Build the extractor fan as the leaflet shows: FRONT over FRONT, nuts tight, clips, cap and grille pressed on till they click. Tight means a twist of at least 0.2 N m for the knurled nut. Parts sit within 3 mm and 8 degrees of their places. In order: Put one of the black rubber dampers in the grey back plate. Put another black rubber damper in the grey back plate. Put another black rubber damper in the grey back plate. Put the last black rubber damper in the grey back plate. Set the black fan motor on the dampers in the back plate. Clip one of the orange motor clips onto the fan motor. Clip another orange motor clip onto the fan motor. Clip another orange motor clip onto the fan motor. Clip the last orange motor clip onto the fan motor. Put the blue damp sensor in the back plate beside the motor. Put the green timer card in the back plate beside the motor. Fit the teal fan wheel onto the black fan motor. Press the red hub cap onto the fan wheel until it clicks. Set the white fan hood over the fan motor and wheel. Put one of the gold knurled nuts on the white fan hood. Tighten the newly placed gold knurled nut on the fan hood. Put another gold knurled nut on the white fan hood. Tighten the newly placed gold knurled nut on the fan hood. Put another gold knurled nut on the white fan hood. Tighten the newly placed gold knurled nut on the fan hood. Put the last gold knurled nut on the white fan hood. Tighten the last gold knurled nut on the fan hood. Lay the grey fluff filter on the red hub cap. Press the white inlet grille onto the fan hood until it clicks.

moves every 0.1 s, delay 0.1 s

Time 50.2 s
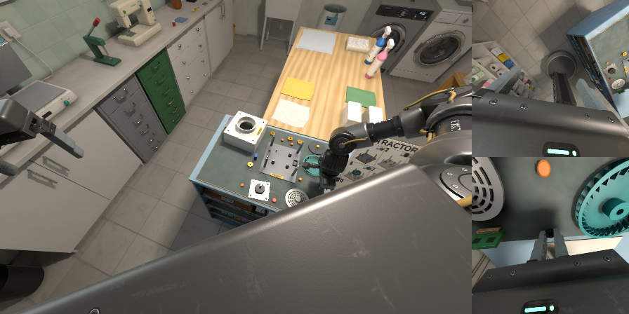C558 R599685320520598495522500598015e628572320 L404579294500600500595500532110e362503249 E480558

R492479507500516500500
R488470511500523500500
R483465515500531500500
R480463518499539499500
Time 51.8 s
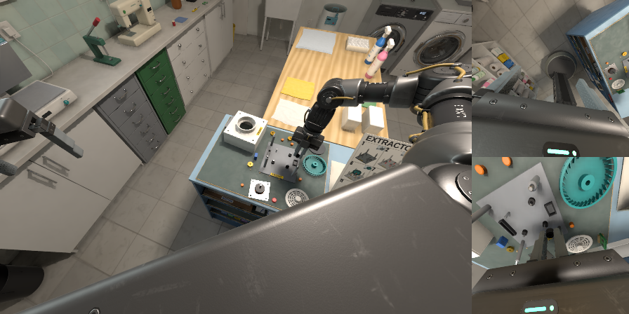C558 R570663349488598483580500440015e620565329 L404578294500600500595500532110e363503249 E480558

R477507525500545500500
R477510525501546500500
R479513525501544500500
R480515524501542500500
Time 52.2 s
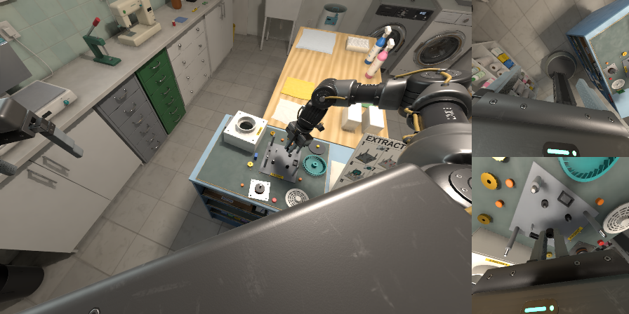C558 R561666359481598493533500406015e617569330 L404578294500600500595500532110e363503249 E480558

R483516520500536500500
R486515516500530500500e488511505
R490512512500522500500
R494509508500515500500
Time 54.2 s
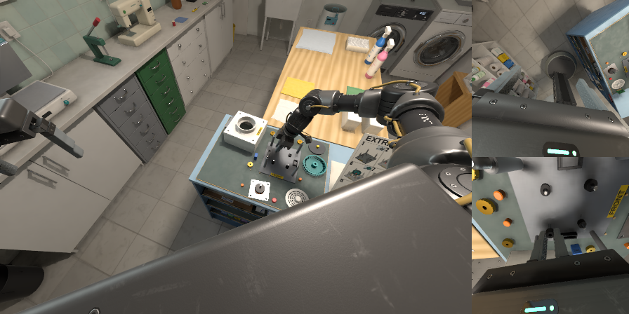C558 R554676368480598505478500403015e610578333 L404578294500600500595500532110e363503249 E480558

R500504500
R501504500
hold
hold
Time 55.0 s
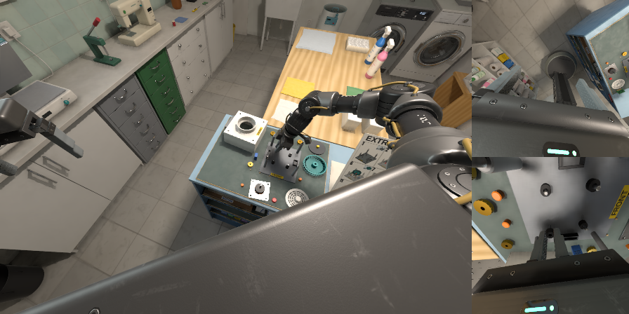C558 R554678368480598505478500403015e610579333 L404578294500600500595500532110e363503249 E480558

R500512500
R500509500
R500505500
hold
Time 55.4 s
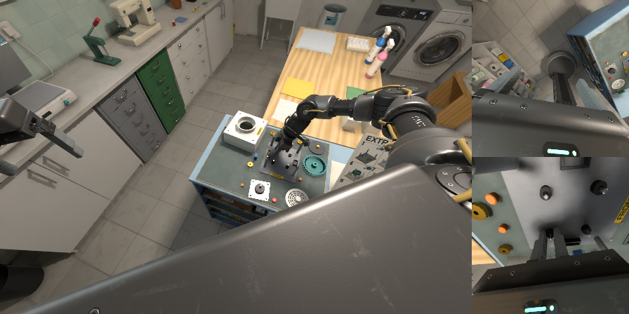C558 R553682368480598504478500402015e608581333 L404578294500600500595500532110e363503249 E480558

hold
hold
R500501499500500500540
R500501499500500500540
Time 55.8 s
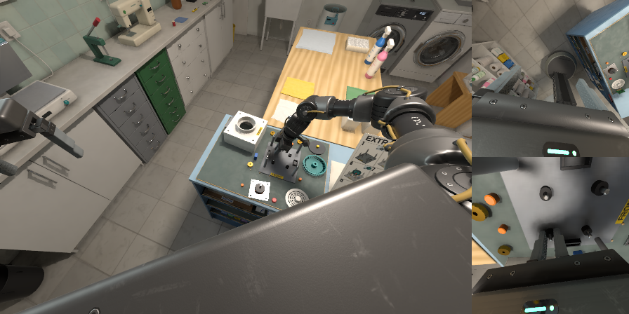C558 R553683368480598505478500403015e608581333 L404578294500600500595500532110e363503249 E480558

R500501500500500500540
hold
hold
hold
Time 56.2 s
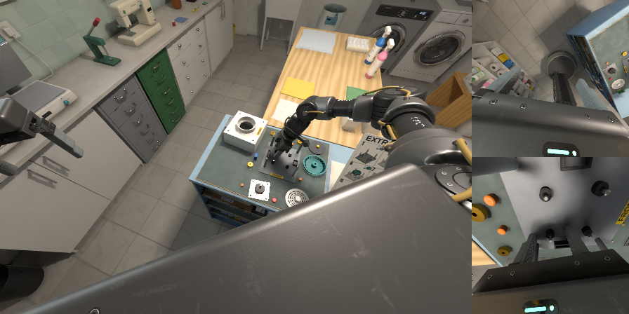C558 R553683368480598505478500403060e608581333 L404578294500600500595500532110e362503249 E480558

R500498500
R500492500
R500485499
R498474494500499499500
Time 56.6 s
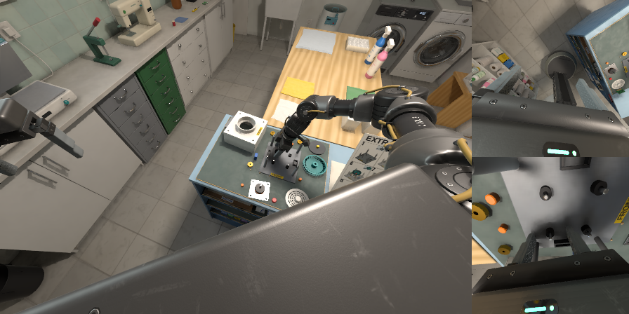C558 R553681368480598505478500403060e608581333 L404578294500600500595500532110e363503249 E480558

R494466487499497499500
R489459478499495498500e506478503
R486457470499494497500
R482462462499493495500
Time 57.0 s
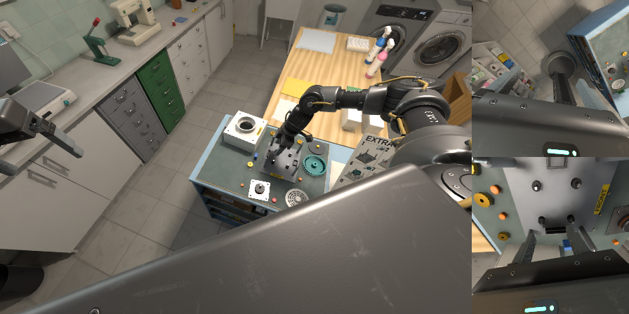C558 R551669363482598504482500402060e611575333 L404578294500600500595500532110e362503249 E480558

R478469455499491495500
R476480451499490494500
R476488450499490494500e472498516
R475495451499490494500e463493521
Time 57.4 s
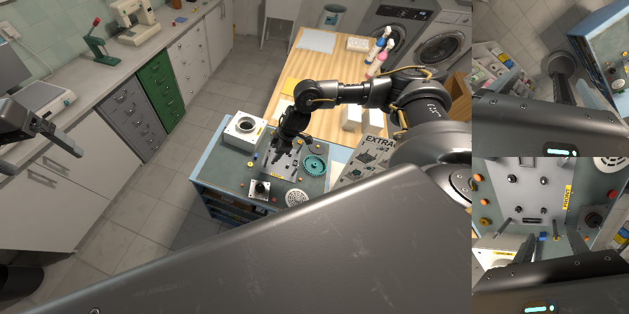C558 R543658346488599501493501400060e609570336 L404578294500600500595500532110e363503249 E480558

R476500451499490494500e454488524
R477507453499491494500e448493523
R480513457499492495500e447500518
R483518464500493496500e453508513
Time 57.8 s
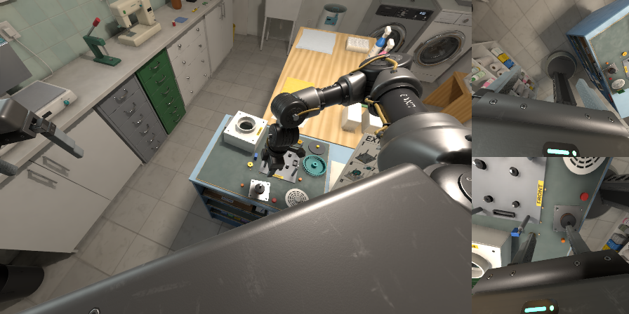C558 R534659328496600500505500400060e593568344 L404579294500600500595500532110e363503249 E480558

R487518472500494497500
R492517481500496498500
R496515489
R498511495500499499500
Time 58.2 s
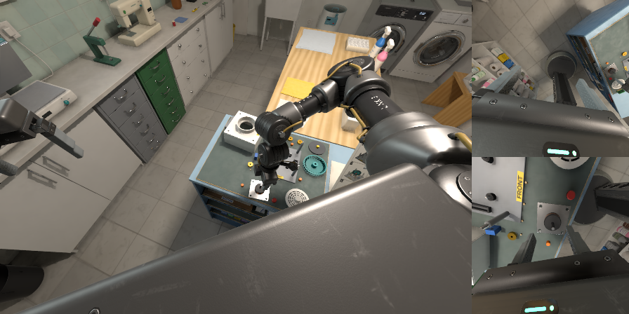C558 R529665319499600500512500401060e578572348 L404579294500600500595500532110e363503249 E480558

R499507497
hold
hold
hold
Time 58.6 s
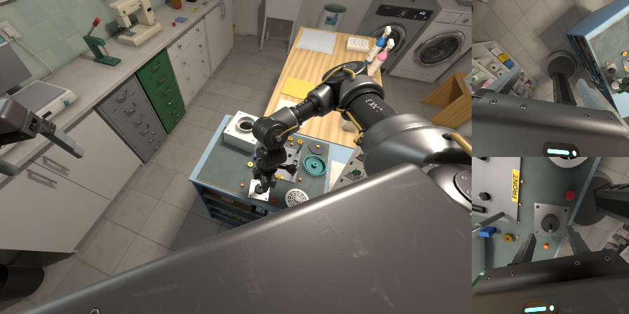C558 R528668318500600500512500401060e575575348 L404579294500600500595500532110e363503249 E480558

hold
R499505500
R499510500
R499517500
R499522500
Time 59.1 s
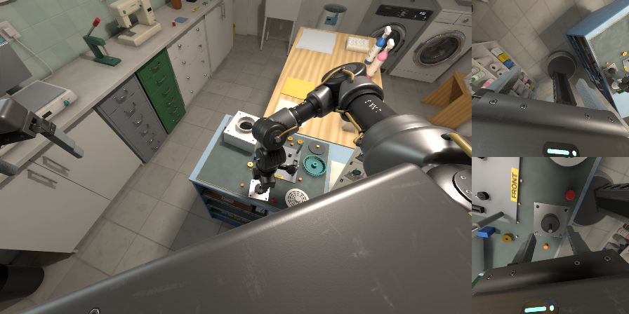C558 R528669318500600500512500401060e575576347 L404579294500600500595500532110e362503249 E480558

R500525500
R500525499
R501521500
R500517500
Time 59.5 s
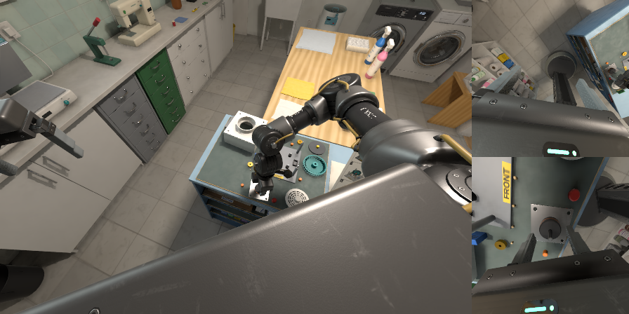C558 R528678318500600500512500401060e576583345 L404579294500600500595500532110e363503249 E480558

R500512500
R500508500
R500504500
hold
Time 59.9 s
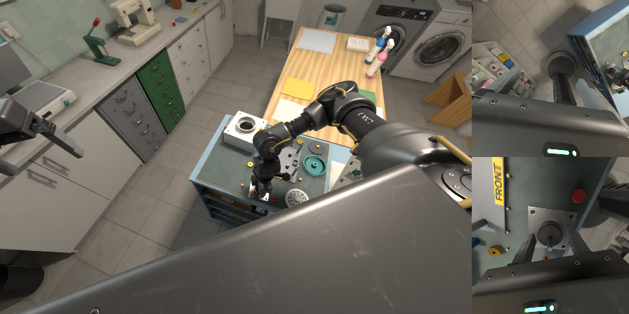C558 R528684318500600500512500401060e576586344 L404579294500600500595500532110e362503249 E480558

hold
hold
R500500500500500500460
R500500500500500500460
R500500500500500500460
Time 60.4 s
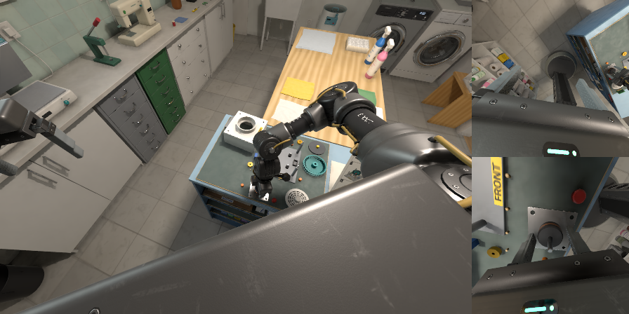C558 R528684318500600500512500401054e576587344 L404579294500600500595500532110e363503249 E480558

R500500500500500500460
R500500500500500500490
R500500500500500500490
R500496500500500500490
R500489500
R501479501
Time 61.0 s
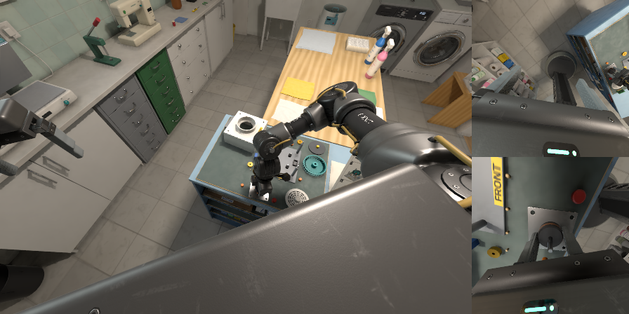C558 R528683318500600500512500401045e576587344 L404579294500600500595500532110e362503249 E480558

R503469504e504475509
R507458509500501500500e509465510
R512449516500502500500e517456509
R519447524500503500500e528453504
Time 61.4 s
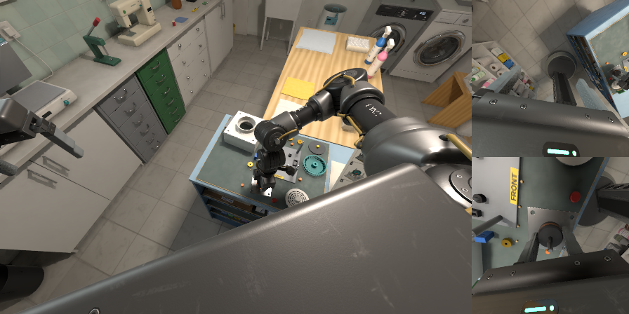C558 R530671320500600500512500401045e578579346 L404579294500600500595500532110e363503249 E480558

R525451532500503500500
R530460538500504500500
R534469544500505500500
R536481546500505500500
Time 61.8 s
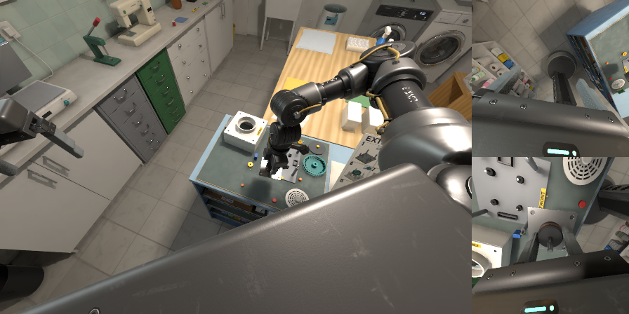C558 R539654332500600500507500400045e591562346 L404579294500600500595500532110e363503249 E480558

R536491548500505500500
R533502544500504499500
R529512538500504499500
R523522530500503500500e508507495
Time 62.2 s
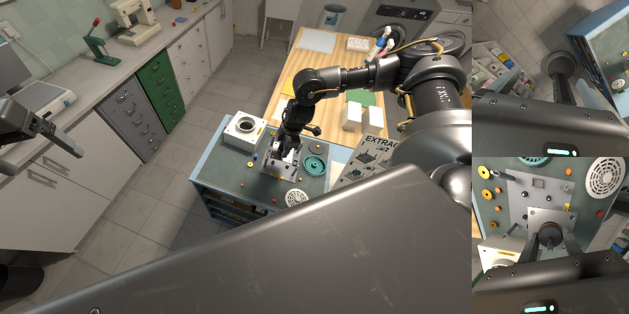C558 R552652349500600499501499400045e605557340 L404579294500600500595500532110e362503249 E480558

R517532523501503500500
R511537514
R505538506
R501534501
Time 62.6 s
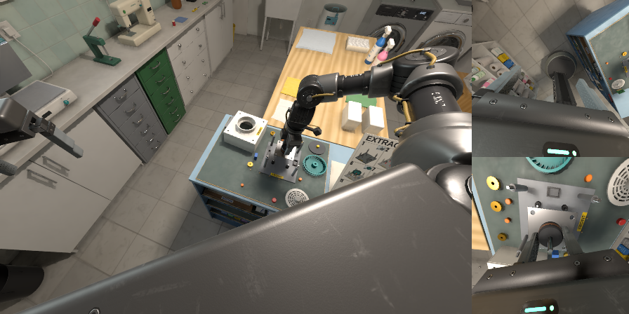C558 R559663357500600499498499400045e607561338 L404578294500600500595500532110e362503249 E480558

R499526499
R499516499
R499508499
hold
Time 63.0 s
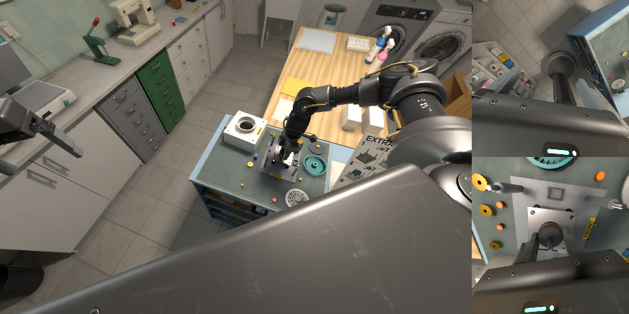C558 R559673357500600500498500400045e605568338 L404578294500600500595500532110e363503249 E480558

hold
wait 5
R500500499
R501502498
R501504498
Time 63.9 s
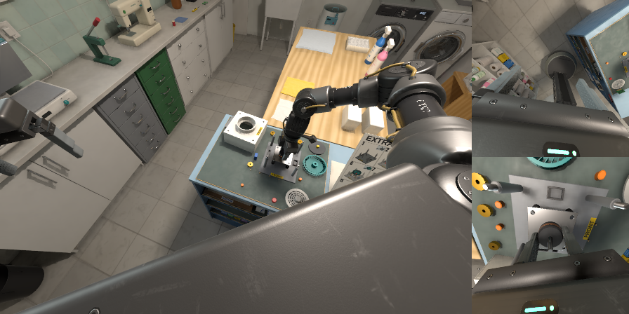C558 R559673357500600500498500400045e605568338 L404578294500600500595500532110e363503249 E480558

R500504499
R499504500
R498503500
R499502500
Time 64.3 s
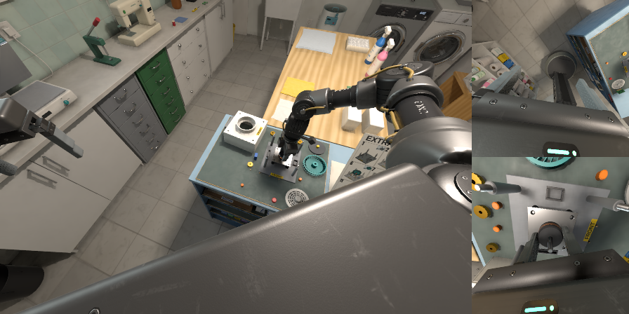C558 R559675356500600500498500400045e605570338 L404578294500600500595500532110e362503249 E480558

R499501500
R500501499
R500502499
hold
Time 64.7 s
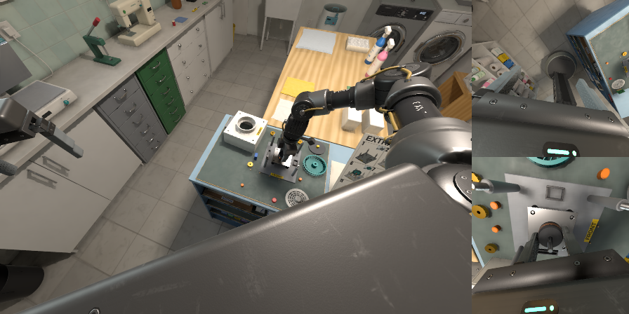C558 R559676356500600500498500400045e604570338 L404578294500600500595500532110e363503249 E480558

hold
hold
R500501500
R500503500
R500504499
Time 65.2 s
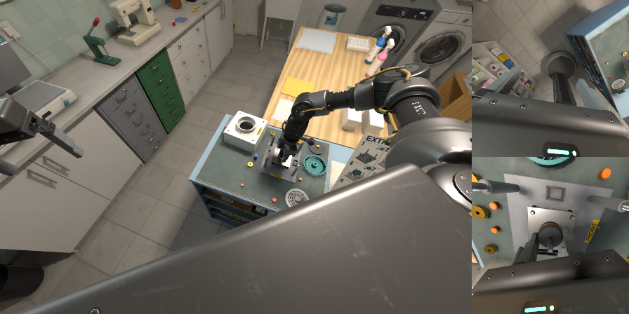C558 R559677357500600500498500400045e604571338 L404578294500600500595500532110e363503249 E480558

R500504499
hold
hold
hold
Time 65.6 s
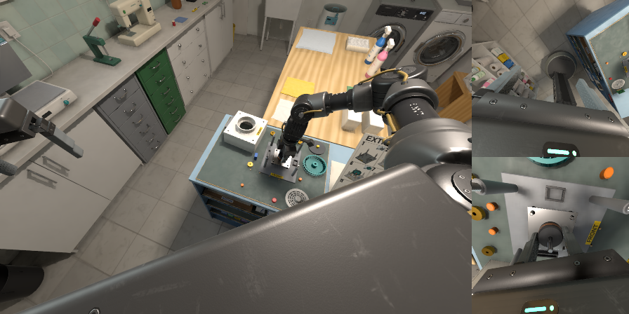C558 R559679356500600500498500400045e604572338 L404578294500600500595500532110e363503249 E480558

R500500500500500500514
R500500500500500500511
hold
hold
R500496500
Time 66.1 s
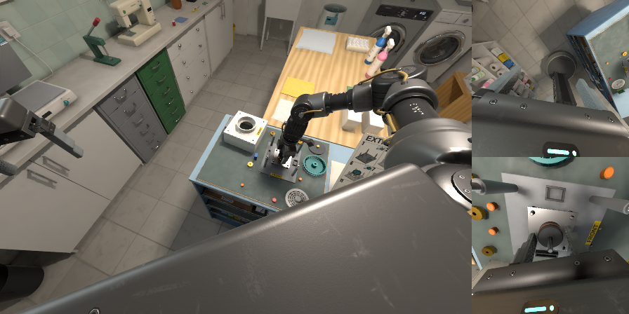C558 R559679357500600500498500400056e604572338 L404578294500600500595500532110e363503249 E480558

R500490500
R500480500e504485501
R500471499
R501464503500499500500
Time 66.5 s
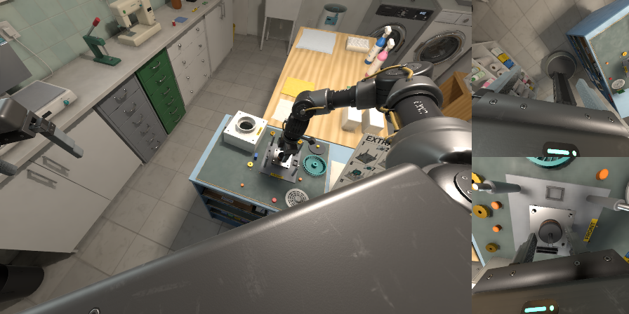C558 R559674356500600500498500400056e604570338 L404578294500600500595500532110e362503249 E480558

R503462508500496500500
R503465516500492500500
R505473524499488500500
R506487532499484500500
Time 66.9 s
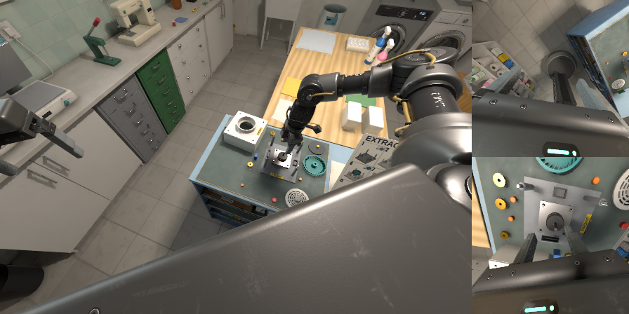C558 R559661361499600500505500400056e607562338 L404579294500600500595500532110e362503249 E480558

R508503540500481500500
R508518543500479500500
R508530542500480500500
R507536537501482500500e471517511
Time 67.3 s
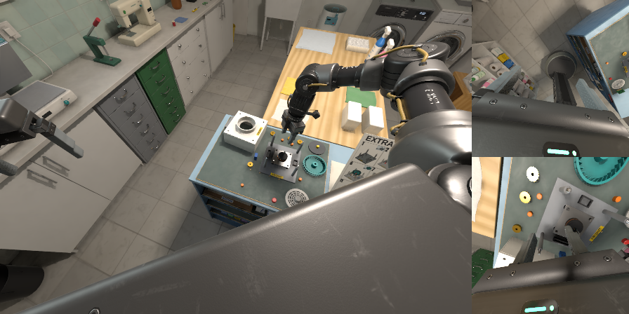C558 R563662375499600499529499404056e603560341 L404578294500600500595500532110e362503249 E480558

R507538530501485499500
R504532522501489500500
R503525513501492500500
R501516507
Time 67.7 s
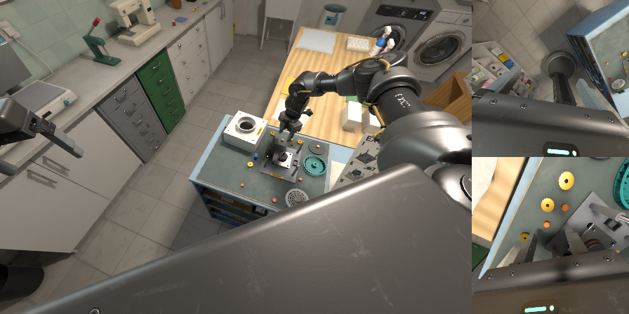C558 R565675386499600499546499411056e592567344 L404578293500600500595500532110e363503249 E480558

R501509503
R501505502
hold
hold
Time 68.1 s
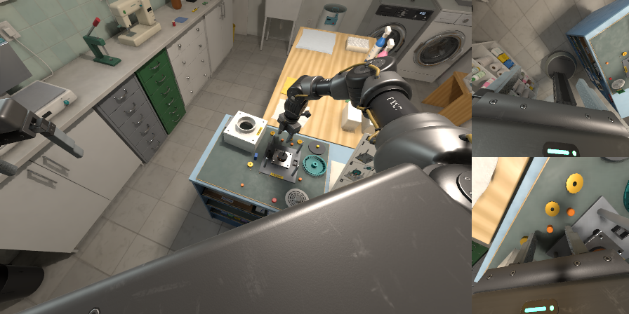C558 R565679387500600500548500412056e589571345 L404578294500600500595500532110e362503249 E480558

hold
R500504500500500500472
R500508501
R500511501
R500511501
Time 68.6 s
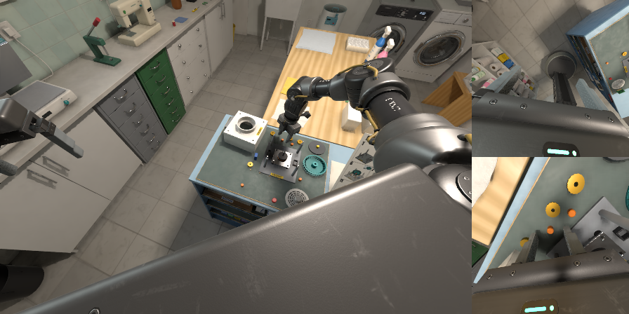C558 R565680387500600500548500412044e589572345 L404578294500600500595500532110e363503249 E480558

R500511500
R500509500
R500505499
hold
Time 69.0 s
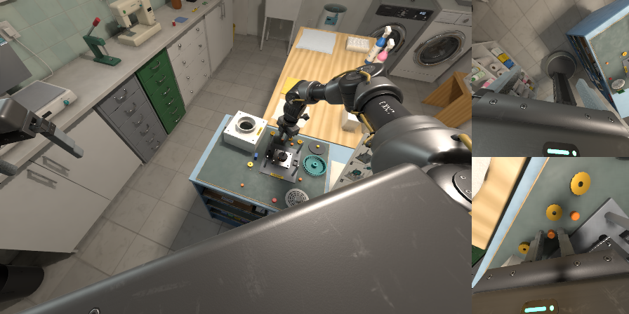C558 R565684388500600500548500412028e587575345 L404578294500600500595500532110e363503249 E480558

hold
hold
R500500500500500500472
hold
hold
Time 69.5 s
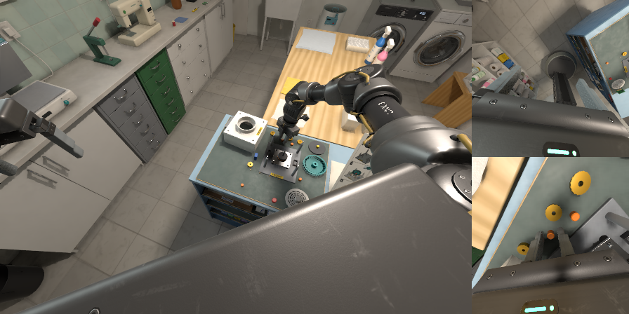C558 R565685387500600500548500412028e586575345 L404578294500600500595500532110e363503249 E480558

hold
hold
hold
R501496498
R502489493
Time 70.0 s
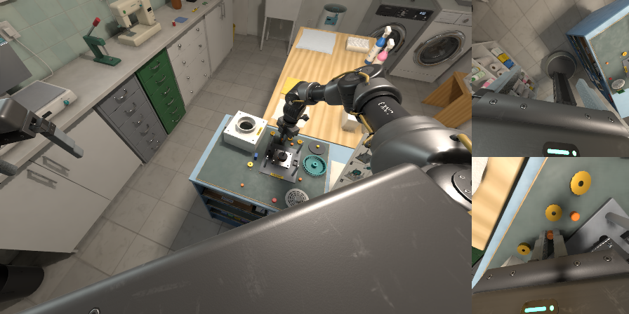C558 R565685387500600500548500412013e586575345 L404578294500600500595500532110e363503249 E480558

R503482486
R504477479
R505476473
R507475467
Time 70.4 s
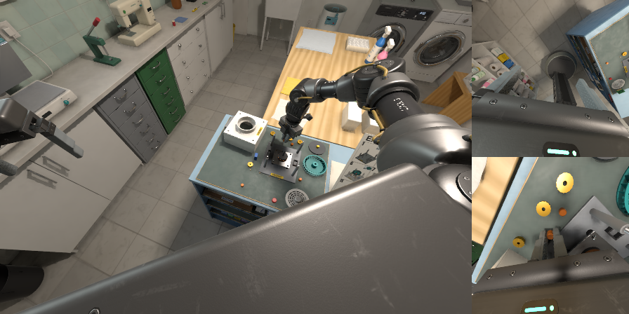C558 R567678382500600500548500412013e593571343 L404578294500600500595500532110e363503249 E480558

R507481464e532482488
R507489465
R506498469
R505503475
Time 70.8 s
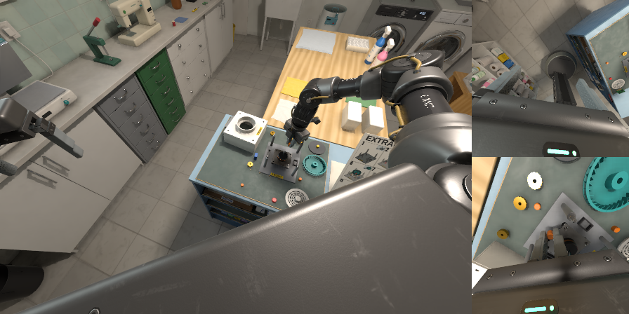C558 R569672369500600500548500412013e605564339 L404578294500600500595500532110e362503249 E480558

R504505481
R503506487
R502504493
hold
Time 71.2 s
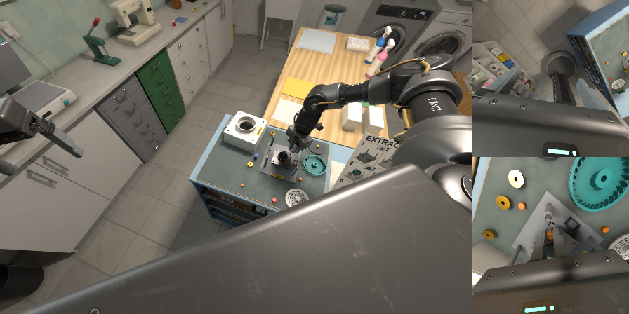C558 R570674362500600500548500412013e610565336 L404578294500600500595500532110e362503249 E480558

hold
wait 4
R500503500
R500506500
R500507500
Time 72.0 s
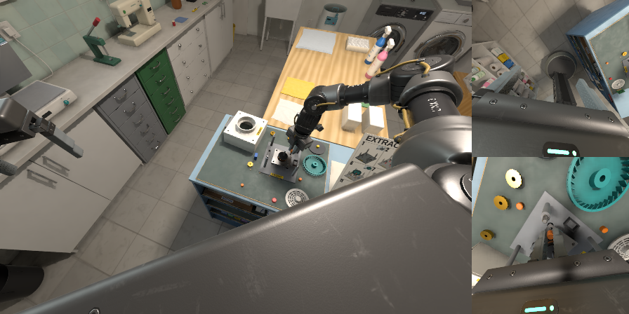C558 R570674362500600500548500412013e610565336 L404578294500600500595500532110e363503249 E480558

R500505501
R500504500
R499504499
R499504499
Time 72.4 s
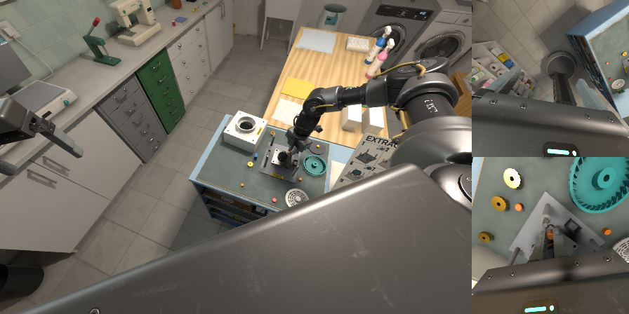C558 R570676362500600500548500412013e609567336 L404578294500600500595500532110e363503249 E480558

hold
R500502500
R500502500
R500502500
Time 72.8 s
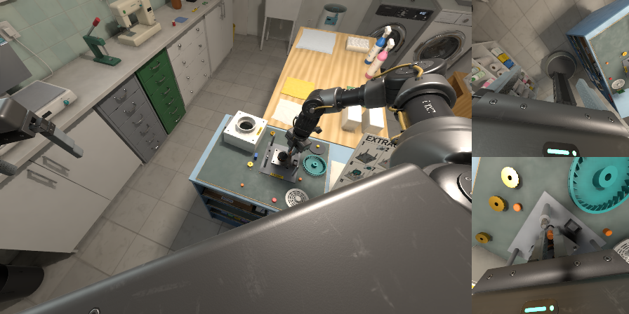C558 R570678362500600500548500412013e609567336 L404578294500600500595500532110e363503249 E480558

hold
hold
R500502500
R500504500
R500506500
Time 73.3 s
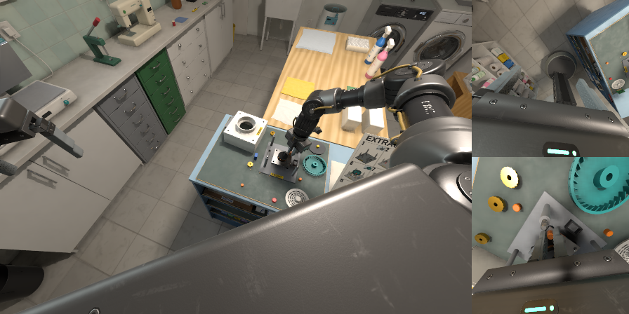C558 R570678362500600500548500412013e609568336 L404578294500600500595500532110e363503249 E480558

R500505500
R499505500
hold
hold
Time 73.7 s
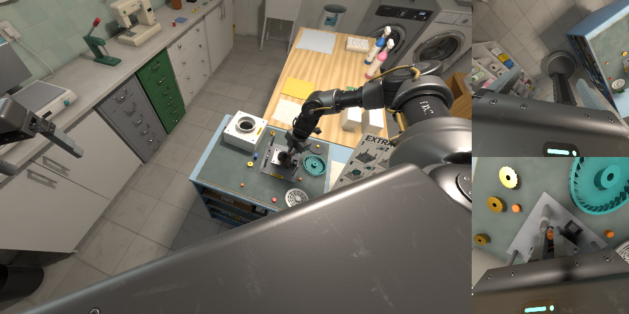C558 R570679362500600500548500412013e608569337 L404578294500600500595500532110e363503249 E480558

R500503500
R500502500
R500501500
R500500500
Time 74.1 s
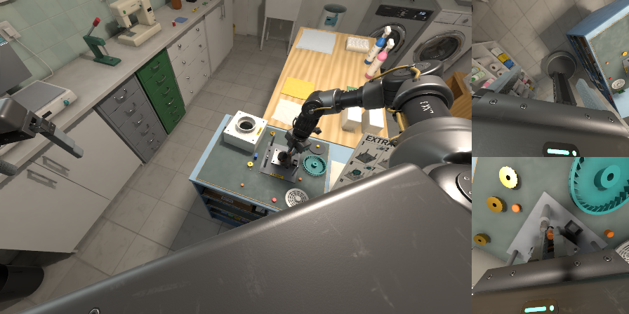C558 R570679362500600500548500412013e609568337 L404578294500600500595500532110e363503249 E480558

hold
R499499500
hold
hold
R499499500500500500515
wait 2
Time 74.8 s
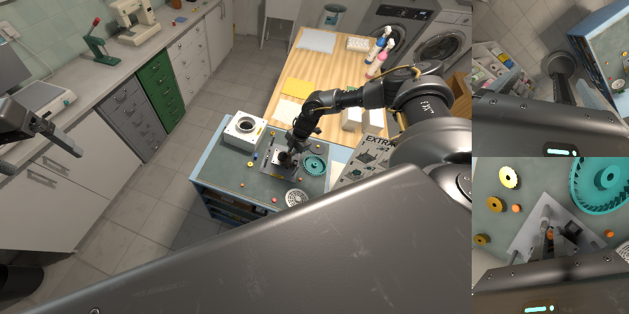C558 R570679362500600499548500412013e608568336 L404578294500600500595500532110e362503249 E480558

hold
hold
hold
R501496500
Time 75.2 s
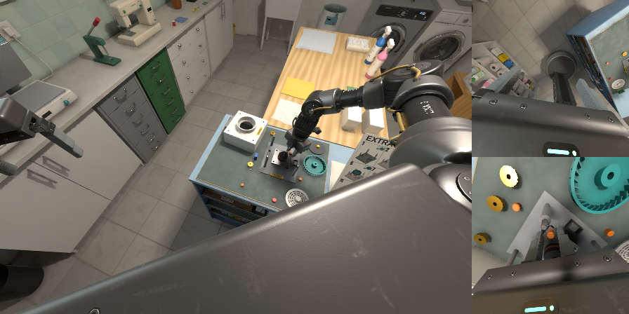C558 R570679362500600500548500412028e608568337 L404578294500600500595500532110e363503249 E480558

R501490500
R500479501500498500500
R500470502500496500500
R501460504500493500500e509473498
